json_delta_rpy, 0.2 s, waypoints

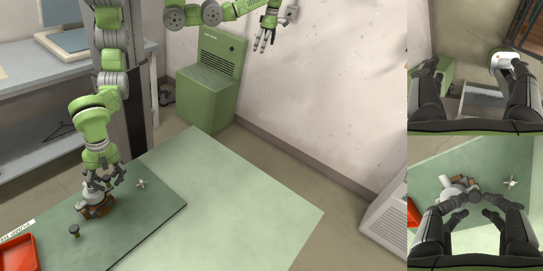R 316 -496 123, 0 -1 -100, 48 88 0, 26, tips 19 -21 146, 18 21 147, -18 21 147, -18 -21 147. L 418 474 287, 0 0 -100, 0 -100 0, 126, tips 18 74 147, 18 -74 147, -18 -74 147, -18 74 147. Base. Camera 775 -781 745, -35 67 -65, 85 52 8

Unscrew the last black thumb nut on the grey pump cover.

{"right": {"position": {"x": 2.1, "y": 4.8, "z": -0.4}, "rotation": {"roll": -0.1, "pitch": 0.2, "yaw": 19.5}, "grip": 0.05, "thumb": {"thumb_x": 0.0, "thumb_y": 13.7, "thumb_z": -4.9}, "index": {"index_x": 0.0, "index_y": -21.2, "index_z": -8.0}, "middle": {"middle_x": 0.0, "middle_y": -21.4, "middle_z": -7.4}, "ring": {"ring_x": 0.0, "ring_y": 20.3, "ring_z": -7.4}}, "left": {"position": {"x": -0.1, "y": 0.3, "z": 0.0}, "rotation": {"roll": 0.0, "pitch": -0.1, "yaw": 0.0}}, "base": {"forward": 0.1, "left": -0.2, "turn_left": 0.0}}
